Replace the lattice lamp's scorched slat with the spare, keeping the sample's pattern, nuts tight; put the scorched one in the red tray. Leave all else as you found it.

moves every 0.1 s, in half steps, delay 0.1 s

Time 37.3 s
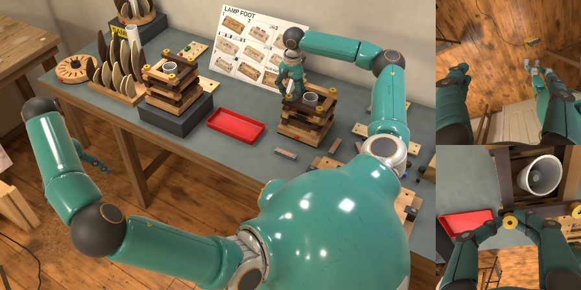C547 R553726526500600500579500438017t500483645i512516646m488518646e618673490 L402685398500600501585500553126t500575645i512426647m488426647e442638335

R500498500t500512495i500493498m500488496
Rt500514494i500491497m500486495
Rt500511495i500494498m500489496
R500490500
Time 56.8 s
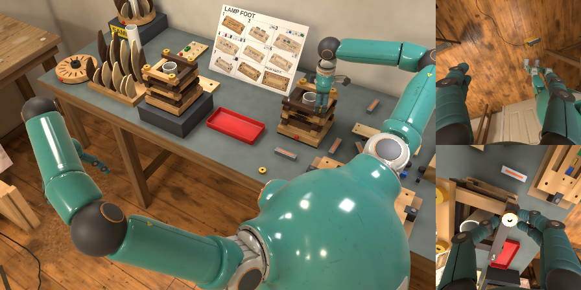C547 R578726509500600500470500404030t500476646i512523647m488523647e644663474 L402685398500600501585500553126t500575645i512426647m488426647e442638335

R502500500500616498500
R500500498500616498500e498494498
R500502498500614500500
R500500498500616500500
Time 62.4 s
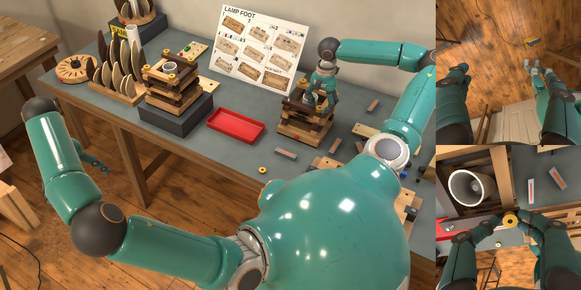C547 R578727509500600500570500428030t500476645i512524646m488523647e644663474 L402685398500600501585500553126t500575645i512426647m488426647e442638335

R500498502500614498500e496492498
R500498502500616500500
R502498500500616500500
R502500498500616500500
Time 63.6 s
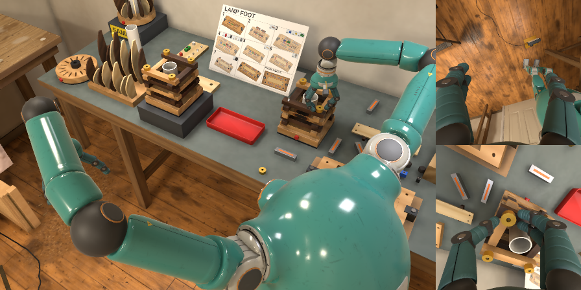C547 R579726509500600500402500521030t500476645i512523646m488523647e644662474 L402685398500600501585500553126t500575645i512426647m488426647e442638335

R500498500502616500500
R498502500500614500500
R498500500500616500500
R498500500500616500500e494494499
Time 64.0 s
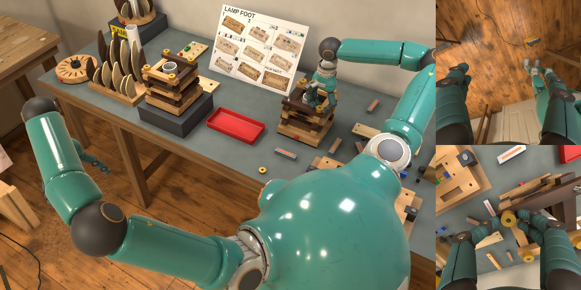C547 R579726509500600500452500588030t500476645i512523646m488523647e644662474 L402685398500600501585500553126t500575645i512426647m488426647e443638335

R500500500500614500500
R498500500500614498500
R500500500500616498500
R500504502500616500500
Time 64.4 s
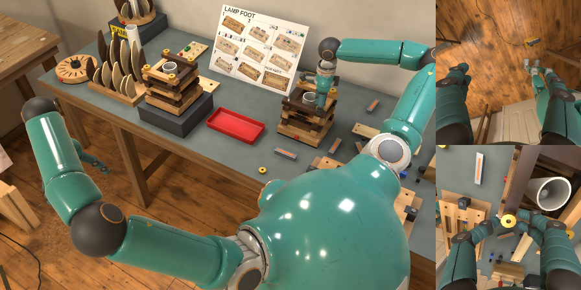C547 R578726509500600500535500594030t500476645i512523646m488523647e644661474 L402685398500600501585500553126t500575645i512426647m488426647e442638335

R500504502502610500500t500503500i500497500m500496500e498494498
R500502500500578500500t500512500i500489500m500488500
R498498500500538500500i500489500
R500500500500510500500t500501500i500500499m500499500
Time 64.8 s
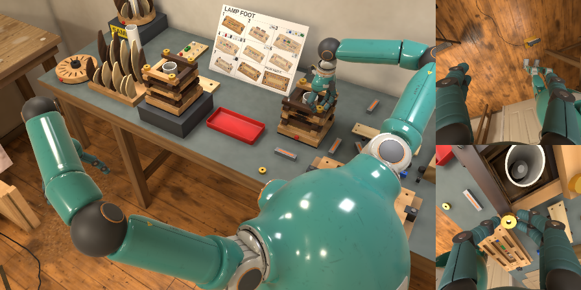C547 R578727509500600500589500545023t500480646i512520646m488519647e644660473 L402685398500600501585500553126t500575645i512426647m488426647e442638335

R500502500500492500500t500506496i500499498m500494496
R500502500500454500500t500513493i500493496m500488494
R500500500500412500500t500517492i500489496m500485494
R502498500500388500500
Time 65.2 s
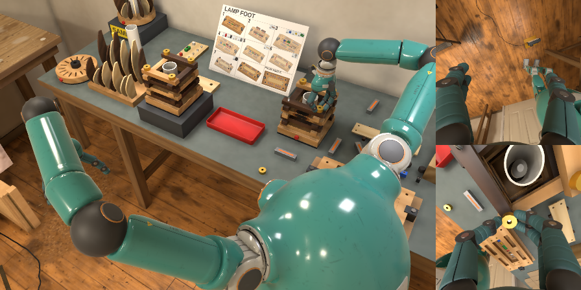C547 R578727509500600500585500553018t500482645i512516645m488518646e643660474 L402685398500600501585500553126t500575645i512426647m488426647e442638335

R502498500500384500500t500517492i500489496m500484494e500498498
R502498500500384502500i500490497
R502498500500382502500t500518492
R502498502500382500500
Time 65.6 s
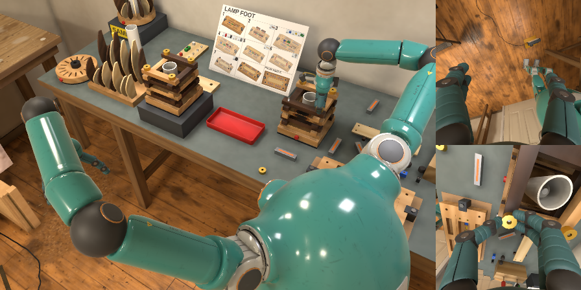C547 R578727509500600500517500599016t500483645i512515645m488517646e644661474 L402685398500600501585500553126t500575645i512426647m488426647e442638335

R502498502500382500500
R502498502500384500500e500498498
R502498504500384500500
R502498504500382500500
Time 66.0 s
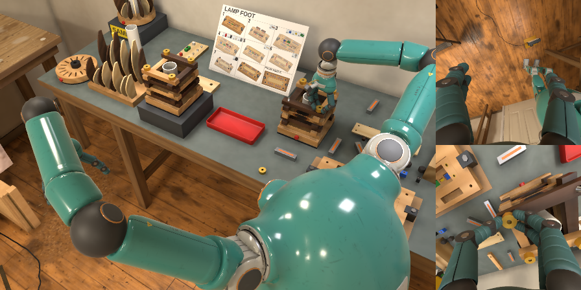C547 R579727508500600500435500576016t500483645i512515645m488517646e644662473 L402685398500600501585500553126t500575645i512426647m488426647e442638335

R500498504498384502500
R500498504498384502500
R500498504500382500500e498498500
R498498504502384500500
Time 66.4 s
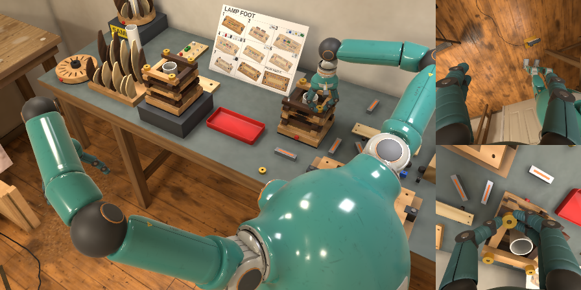C547 R579727509500600500400500500016t500483645i512515645m488517646e645663474 L402685398500600501585500553126t500575645i512426647m488426647e442638335

R498498504500384500500
R498498504500382502500
R498498504500382502500
R496498503500384500500e496496502
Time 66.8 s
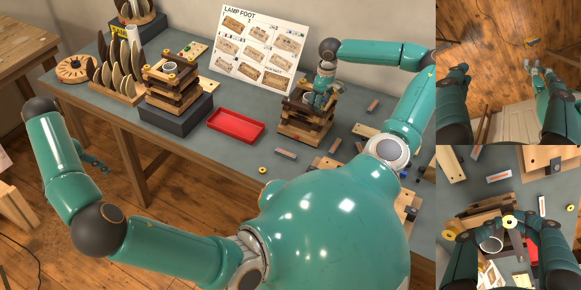C547 R579727509500600500436500423016t500483645i512515645m488517646e645663474 L402685398500600501585500553126t500575645i512426647m488426647e442638335

R496498502500384500500
R496498502500382502500
R496498502500384502500
R496498500500382500500
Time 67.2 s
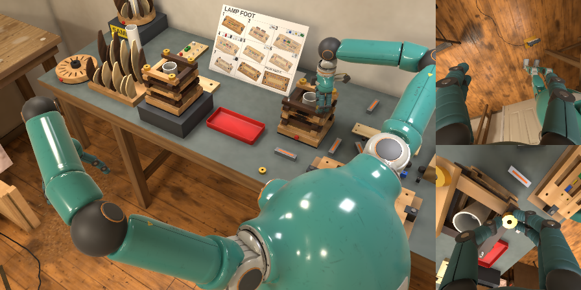C547 R579727509500600500517500401016t500483645i512515646m488517646e644663474 L402685398500600501585500553126t500575645i512426647m488426647e443638335

R496498500500388500500t500514495i500491497m500487496e496496498
R498498500500424500500t500505498i500497499m500495499
R498498500500468502500t500499500i500501500m500501500
Rt500498500i500502500m500502500
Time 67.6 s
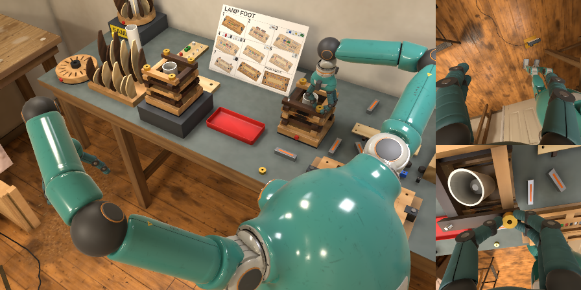C547 R578727509500600500579500439017t500483645i512516646m488518647e644663475 L402685398500600501585500553126t500575645i512426647m488426647e442638335

Rt500497500i500503500m500503500
Rt500497500i500503500
Rm500502499
hold
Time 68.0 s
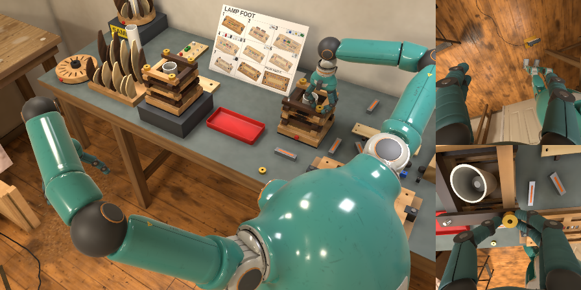C547 R578726509499600500582500442024t500480645i512519646m488521647e644663474 L402685398500600501585500553126t500575645i512426647m488426647e442638335

R500500500500504500500t500498500i500502500
R500500500500516498500m500501500
R502498500500552498500t500498500i500502500
R502498500500590500500
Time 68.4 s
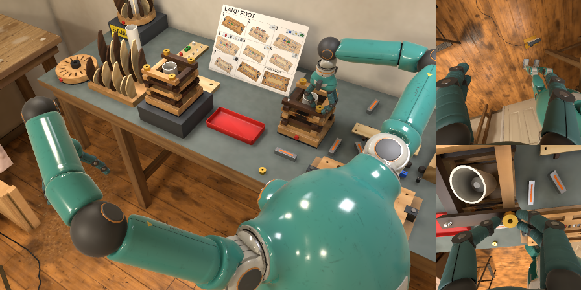C547 R578726509500600500578500438028t500477645i512521646m488522646e644663475 L402685398500600501585500553126t500575645i512426647m488426647e442638335

R502498500502610500500
R502498500500616500500
R502500500500616500500e498496498
R500500500500614498500
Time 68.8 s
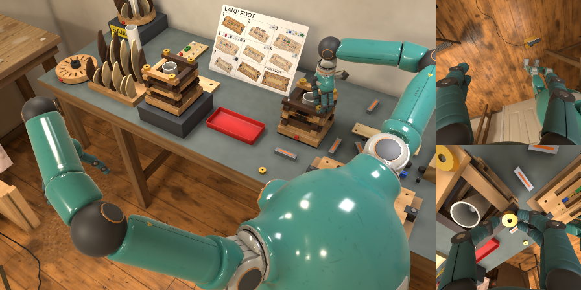C547 R578726509500600500515500401029t500476645i512523646m488523646e644663474 L402685398500600501585500553126t500575645i512426647m488426647e442638335

R500498500500614498500
R500500500500616500500
R502500500500616500500e500494496
R502500498500616500500
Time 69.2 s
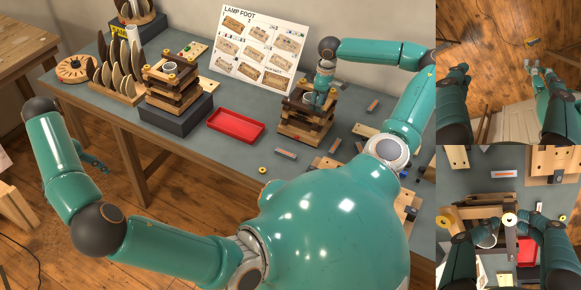C547 R578726509500600500435500424029t500476645i512523646m488523646e644663474 L402685398500600501585500553126t500575645i512426647m488426647e442638335

R500498498500616500500
R500502498500614498500
R500500500500614498500
R500500500500616500500e498494498
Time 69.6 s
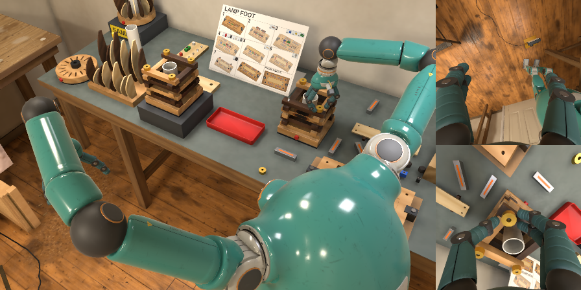C547 R579726509500600500400500499029t500476645i512523646m488523646e644662474 L402685398500600501585500553126t500575645i512426647m488426647e442638335

R500500498500616500500
R498500498500614498500
R498502498500614498500
R498500500502614500500
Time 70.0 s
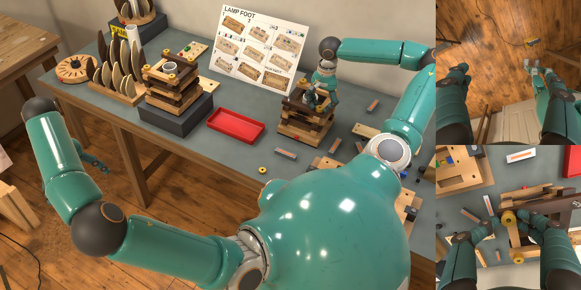C547 R579726509500600500434500576029t500476645i512523646m488523646e644661474 L402685398500600501585500553126t500575645i512426647m488426647e443638335

R500498500502616500500e501492494
R500500500500616500500
R498500500500614500500
R498502500500614498500
